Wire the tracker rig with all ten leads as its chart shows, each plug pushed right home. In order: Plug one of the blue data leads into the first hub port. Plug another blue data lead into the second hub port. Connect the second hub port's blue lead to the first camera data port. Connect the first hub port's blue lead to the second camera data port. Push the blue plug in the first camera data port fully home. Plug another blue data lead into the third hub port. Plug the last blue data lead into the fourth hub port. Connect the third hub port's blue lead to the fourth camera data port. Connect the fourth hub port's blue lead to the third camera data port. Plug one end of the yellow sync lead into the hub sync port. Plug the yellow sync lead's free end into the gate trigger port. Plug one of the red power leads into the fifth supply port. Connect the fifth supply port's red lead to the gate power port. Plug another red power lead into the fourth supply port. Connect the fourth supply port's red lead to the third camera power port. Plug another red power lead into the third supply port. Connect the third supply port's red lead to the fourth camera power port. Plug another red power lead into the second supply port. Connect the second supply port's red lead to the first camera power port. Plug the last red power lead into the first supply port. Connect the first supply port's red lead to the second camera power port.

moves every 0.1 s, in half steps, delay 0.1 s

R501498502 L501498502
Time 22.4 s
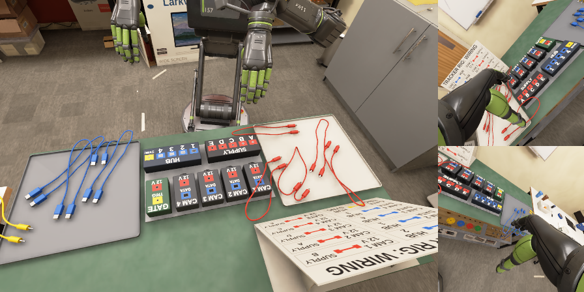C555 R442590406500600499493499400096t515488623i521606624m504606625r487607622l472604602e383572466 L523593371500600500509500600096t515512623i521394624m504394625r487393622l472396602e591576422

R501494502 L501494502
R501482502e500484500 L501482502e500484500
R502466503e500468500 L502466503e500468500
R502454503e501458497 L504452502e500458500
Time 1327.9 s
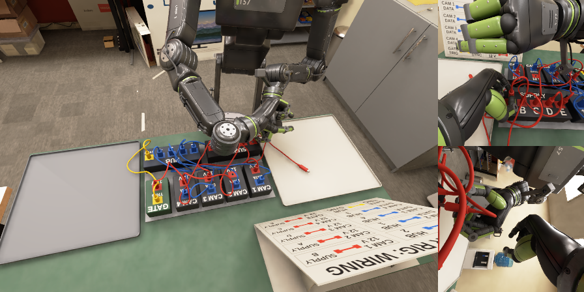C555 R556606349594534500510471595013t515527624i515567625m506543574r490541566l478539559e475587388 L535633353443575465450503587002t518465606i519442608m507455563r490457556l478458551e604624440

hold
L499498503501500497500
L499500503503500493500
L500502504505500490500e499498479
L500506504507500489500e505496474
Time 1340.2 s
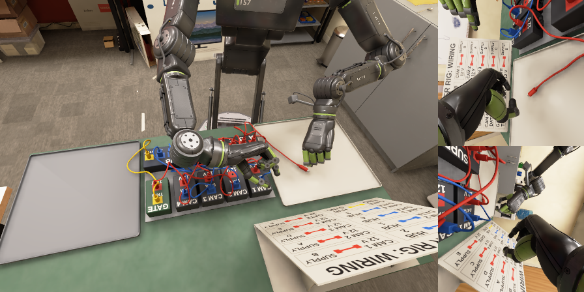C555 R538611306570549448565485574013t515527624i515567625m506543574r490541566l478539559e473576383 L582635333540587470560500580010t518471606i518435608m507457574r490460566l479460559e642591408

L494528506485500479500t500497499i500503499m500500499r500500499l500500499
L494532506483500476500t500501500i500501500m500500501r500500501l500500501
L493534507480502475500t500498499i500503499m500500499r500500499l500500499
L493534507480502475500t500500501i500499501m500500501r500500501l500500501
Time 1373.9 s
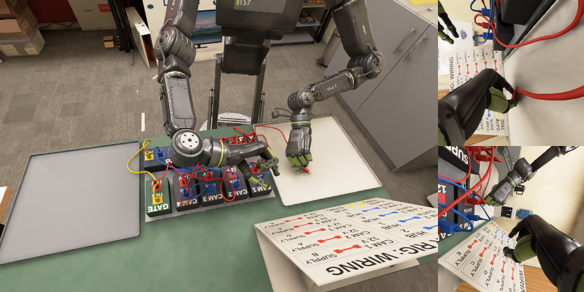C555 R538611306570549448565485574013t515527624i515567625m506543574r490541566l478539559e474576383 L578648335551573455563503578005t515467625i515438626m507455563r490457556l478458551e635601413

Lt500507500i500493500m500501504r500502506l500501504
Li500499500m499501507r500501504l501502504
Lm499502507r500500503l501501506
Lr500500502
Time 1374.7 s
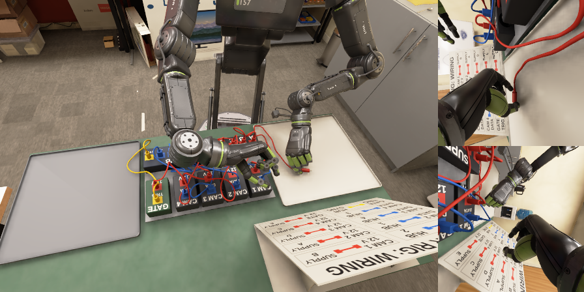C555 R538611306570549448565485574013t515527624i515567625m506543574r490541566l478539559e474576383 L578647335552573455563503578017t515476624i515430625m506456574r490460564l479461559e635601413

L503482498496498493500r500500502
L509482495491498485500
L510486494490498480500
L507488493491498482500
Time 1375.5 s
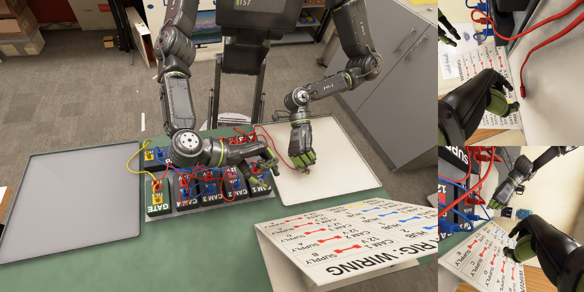C555 R538611306570549448565485574013t515527624i515567625m506543574r490541566l478539559e474576383 L581643333562561451562500579018t515476624i515430625m506456574r490460566l479461559e633602411

hold
Lt500501500i500499500
Lt500508502i499490502
Lt500521502i499477502
Lt500531499i500469498
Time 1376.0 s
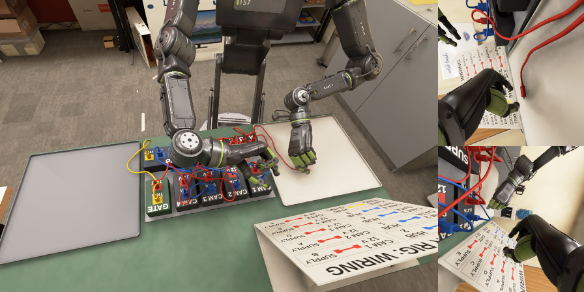C555 R538611306570549448565485574013t515527624i515567625m506543574r490541566l478539559e474576383 L581643333562561451562500579021t515478625i515428626m506456574r490460566l479461559e633602411

Lt500528497i501475496
hold
hold
hold
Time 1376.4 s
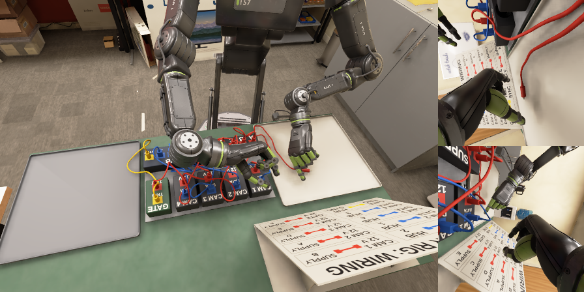C555 R538611306570549448565485574013t515527624i515567625m506543574r490541566l478539559e474576383 L581643333562561451562500579069t515510624i515397625m506456575r490460566l479461559e633602411

hold
L500498500500494500500t500485501i500512501
L500500500500488500500t501484500
L499500498500482500500t500486498i500512500
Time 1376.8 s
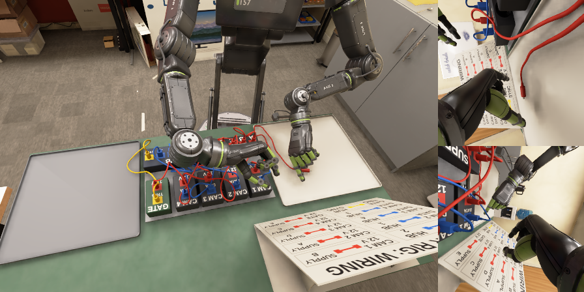C555 R538611306570549448565485574013t515527624i515567625m506543574r490541566l478539559e474576383 L581643333563561452560500580067t515509624i515398625m506456575r490460566l479461559e633602411

L499498498500474500500t500491493i500512489e464512484
L500498496500470500500t500489485i500514482
L500498496499472498500t501490485i501511484
L501498497499478498500t501489489i501510492
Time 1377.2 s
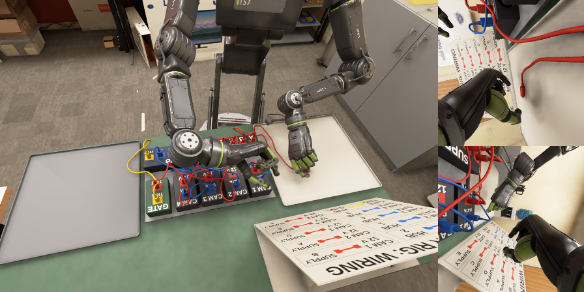C555 R537611306570549448565485574013t515527624i515567625m506543574r490541566l478539559e474576383 L582643332571561466543500590034t516488614i515421612m506456575r490460566l479461559e623605408

L500498500500486500500t501489496i501511499
L501498502500494500500t501490499i502512500
Lt501490500i501505500
Li501505500
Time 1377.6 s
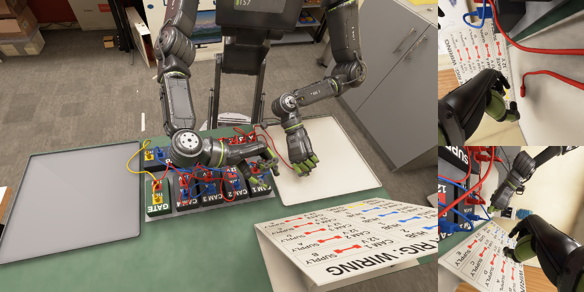C555 R537611306570549448565485574013t515527624i515567625m506543574r490541566l478539559e474576383 L582643332574561473535500594018t517477607i517432608m506456575r490460566l479461559e621606407

L498498501i500503500
Lt499506499i500504499m500500499
Lt500503500i500501500m500501500
Lt500502499i500501499
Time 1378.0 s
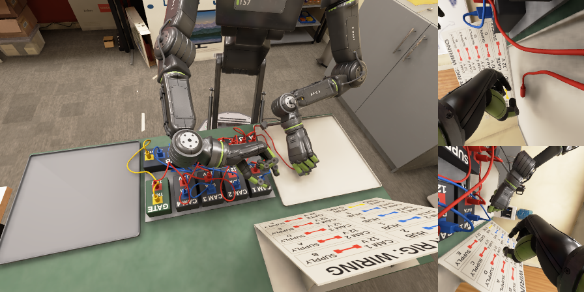C555 R537611306570549448565485574013t515527624i515567625m506543574r490541566l478539559e474576383 L582643332574561472535500594012t517473606i518437608m506456574r490460566l479461559e620606407

Lt501496499i501503499m500500499r500500499l500500499
Lt500499500i500501500m500499500r499500500l500500501
Lt500498499i500502499m500500499r500500499l500499500
Lt500498501i499498501m500500501r500500501l500500501
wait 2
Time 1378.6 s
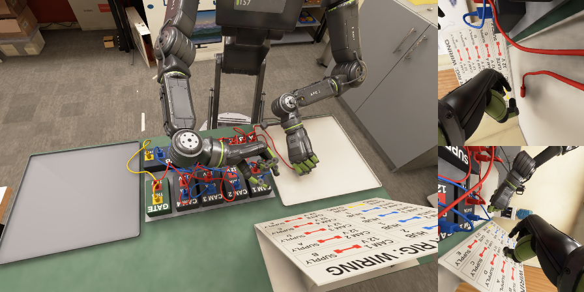C555 R537611306570549448565485574013t515527624i515567625m506543574r490541566l478539559e474576383 L582643332574561472535500594008t517470607i518437608m506457574r490460566l478461560e621606407

hold
L501500502
L501502502
L499504503
L498506501
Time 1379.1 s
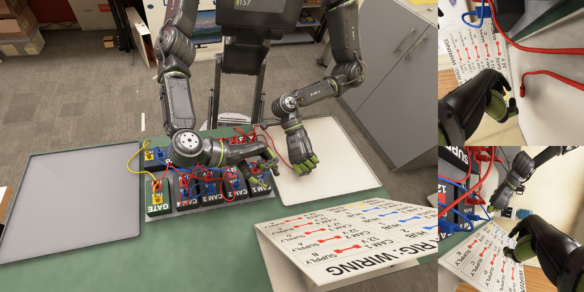C555 R537611306570549448565485574013t515527624i515567625m506543574r490541566l478539559e474576383 L582644332574561472535500594008t517470607i518436608m506457574r490460566l478461560e621606407

L498508501
L499508503
L499506503
L499506503
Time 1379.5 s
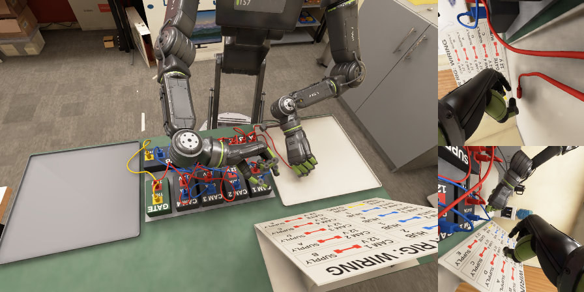C555 R537611306570549448565485574013t515527624i515567625m506543574r490541566l478539559e474576383 L582646332574561472535500594008t517470607i518436608m506457574r490460566l478461560e620607407

L501504502
L501502502
hold
hold
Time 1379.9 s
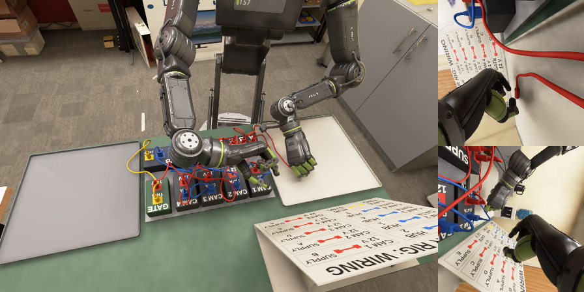C555 R537611306570549448565485574013t515527624i515567625m506543574r490541566l478539559e474576383 L582647332574561473535500594008t517470607i518436608m506457574r490460566l478461560e620607408

L498498501
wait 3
L501500502
L501504502
L501508502
L498508501
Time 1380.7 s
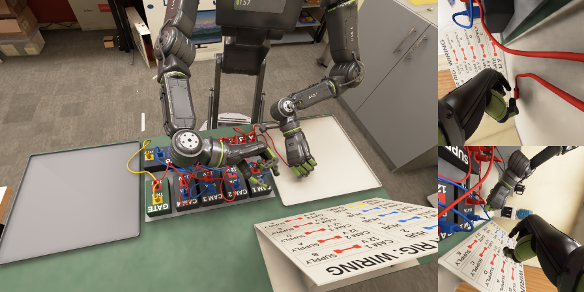C555 R537611306570549448565485574013t515527624i515567625m506543574r490541566l478539559e474576383 L582648332574561473535500594008t517470607i518436608m506457574r490460566l478461560e620607408

L498508501
L499508503
L501508502
L500506500
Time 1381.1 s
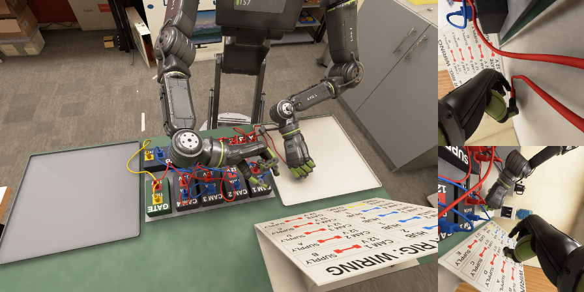C555 R537611306570549448565485574013t515527624i515567625m506543574r490541566l478539559e474576383 L582651332574561473535500594008t517470607i518436608m506457574r490460566l478461560e619608408

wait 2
L499500503
Lt501500499
hold
Lt501495500i501505500
hold
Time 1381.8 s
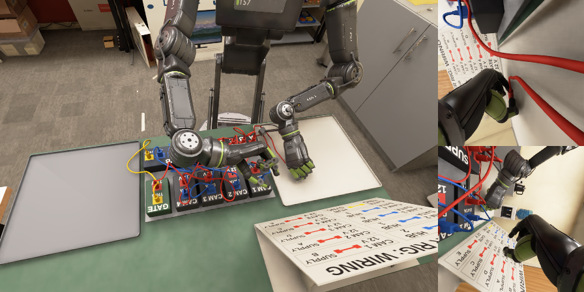C555 R537611306570549448565485574013t515527624i515567625m506543574r490541566l478539559e474576383 L582651332574561472535500594009t517470606i518436608m506457574r490460566l478461560e619608408

Li501505500
Li500506500
Lt500503499
Lt500501499i500503498r500500499l501500499
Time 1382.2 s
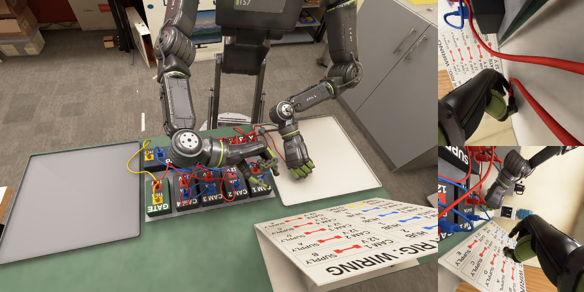C555 R537611306570549448565485574013t515527624i515567625m506543574r490541566l478539559e474576383 L582651332574561472535500594003t517466607i518440609m506457574r490460566l478461560e619608408

Lt501498498i501504497m500500497r500500498l501499498
Lt501495498i502506496r500500497l501500497
Li501505497m500500497r500500497l501500497
Lt501494498i501506497m500500497r500500497l501500497
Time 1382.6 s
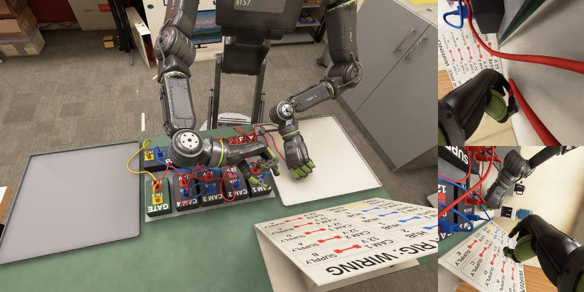C555 R538611306570549448565485574013t515527624i515567625m506543574r490541566l478539559e474576383 L582651332574561472535500594002t518466606i519442608m506456572r490460564l479461558e619608408

Lm500500497r500500497
Lm500500497r500500497l500500498
Lm500500497r500500497l500500498
Li501506498m500500497l500500498
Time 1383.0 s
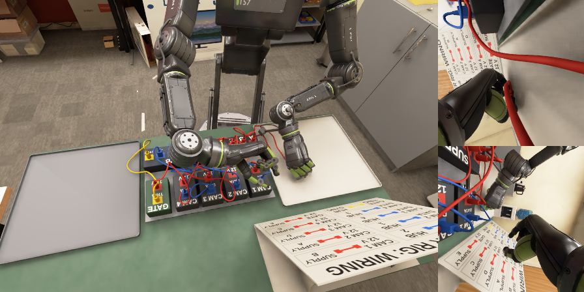C555 R537611306570549448565485574013t515527624i515567625m506543574r490541566l478539559e474576383 L582651332574561472535500594002t517466606i519442607m506456568r491460560l479461555e619608408

Lm500500497r500499497l500499498
Lt501493496i501507497m500500497
Lt502490495i502509496m500499498l500499499
Li502510495m500499498r499499499l500499499
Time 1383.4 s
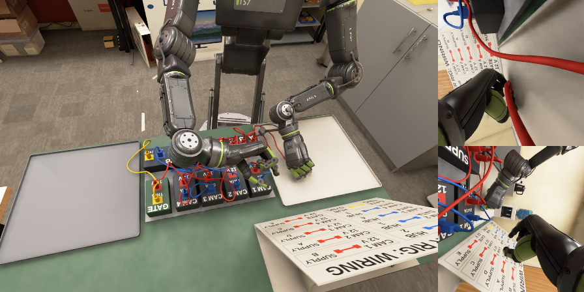C555 R537611306570549448565485574013t515527624i515567625m506543574r490541566l478539559e474576383 L582651332574561472535500594002t517466606i518442608m506456564r491460557l479460552e619608408

Lt502489494
Li501511495r499499499l500499499
hold
hold
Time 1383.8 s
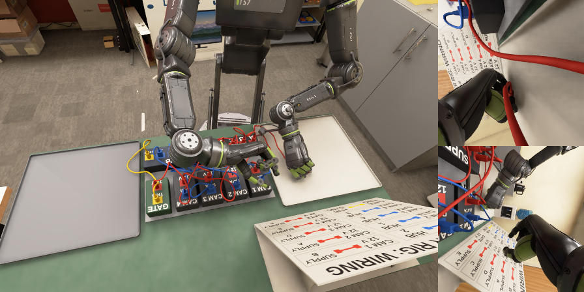C555 R537611306570549448565485574013t515527624i515567625m506543574r490541566l478539559e474576383 L582651332574561472535500594002t517466606i518442608m506455563r490459556l478459551e619608408

Lt502486493i502512494r500498499
L501498502t502484491i503514492
L502486503t502483490i503515491
L504472502
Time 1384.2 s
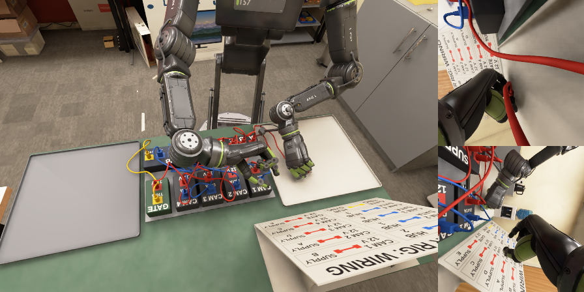C555 R537611306570549448565485574013t515527624i515567625m506543574r490541566l478539559e474576383 L582651332574561473535500594002t517466607i518443608m506455563r490457556l478458551e619608408

L506464501t502486493i502512494
L506466501t502491495i501507496m500499499
L503478501
Li501507496
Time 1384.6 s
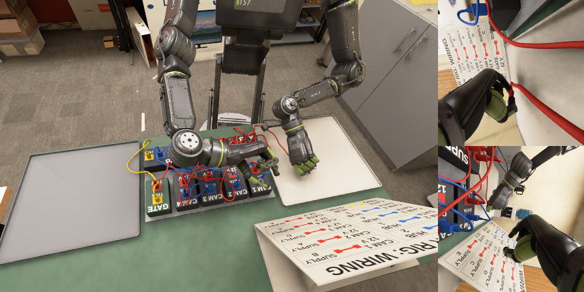C555 R538611306570549448565485574013t515527624i515567625m506543574r490541566l478539559e474576383 L583644332574561472535500594002t517466607i519443608m506455562r490457556l478458551e621607408

Li501507497
hold
hold
L498492504500498504500
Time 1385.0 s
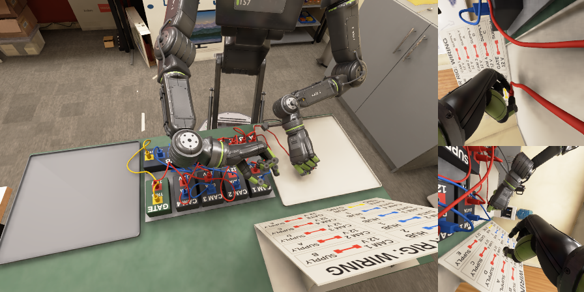C555 R537611306570549448565485574013t515527624i515567625m506543574r490541566l478539559e474576383 L583644332574561472535500594002t517466606i519443608m506454562r490457556l478458551e621607408

L497484502504498510500e506492491
L497474502506496517500
L496464500507494526500
L493464500507490531500
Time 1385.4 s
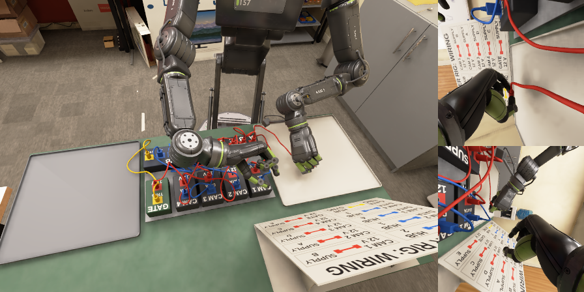C555 R537611306570549448565485574013t515527624i515567625m506543574r490541566l478539559e474576383 L582640332566571477532501595002t517466606i519443608m506454562r490457556l478458551e623605407

L491470501507486531500
L488476500507484531500
L490480499506482529500
L490482499505480530500
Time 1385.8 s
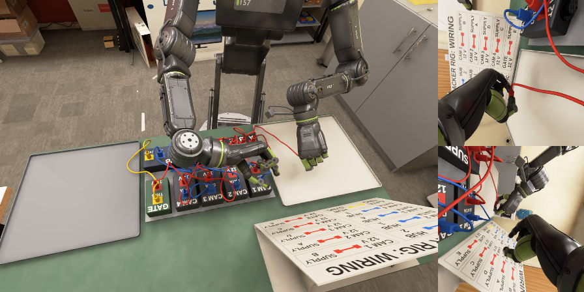C555 R537611306570549448565485574013t515527624i515567625m506543574r490541566l478539559e474576383 L580635332550586488520502598002t517466606i519443608m506454562r490457556l478458551e622605406

L491482501503480531500
L491482501502480529500
L491482501501480528500
L491482501499480529500
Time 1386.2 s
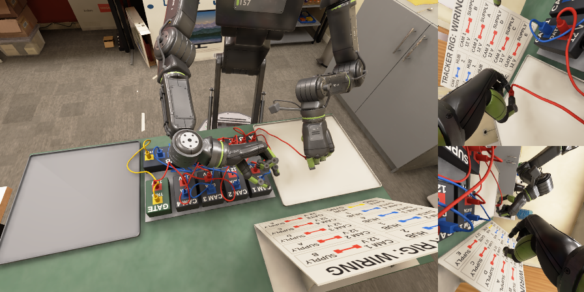C555 R538611306570549448565485574013t515527624i515567625m506543574r490541566l478539559e474576383 L577633332533594495506503600002t517466606i519443608m506454562r490457556l478458551e621606407

L491484501497480530500e497506507
L489484502497480530500
L490484504496480528500
L489484502494480528500
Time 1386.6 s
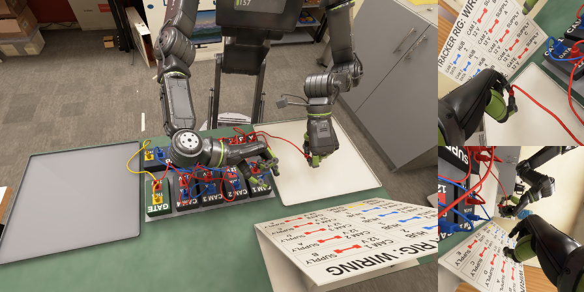C555 R537611306570549448565485574013t515527624i515567625m506543574r490541566l478539559e474576383 L574629332508600497488504599002t517466606i519443608m506454562r490457556l478458551e619609409

L486486500494478528500
L483486499494478528500
L483488499492476526500
L483488499490476525500
